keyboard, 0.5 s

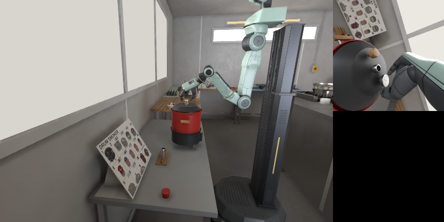R 153 237 1275, -8 88 47, -99 -1 -15, 31, tips 19 22 149, 20 90 150, 8 53 87, -13 49 78. Base. Camera 597, 0 25 97, 100 0 0

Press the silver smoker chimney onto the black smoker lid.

> a72 r33 s63 k11 q6 j9 x1 ring 0 0 1
